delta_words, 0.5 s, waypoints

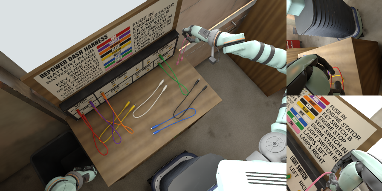R 172 813 515, -43 86 29, -68 -52 51, 0, tips 14 32 91, 16 45 92, 5 37 55. L -236 930 4, -38 80 47, -91 -42 -2, 10, tips 14 -23 90, 14 -56 91, 5 -36 63. Base. Camera 1075, 0 95 31, 100 0 0

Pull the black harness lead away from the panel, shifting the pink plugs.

R right 2 down 2 away 1 tipaway 3 ccw 2 tipright 11 open 1t501504498i501497499m500500500 L right 0 tipaway 0t500500500i499500500m500500500 B500500500
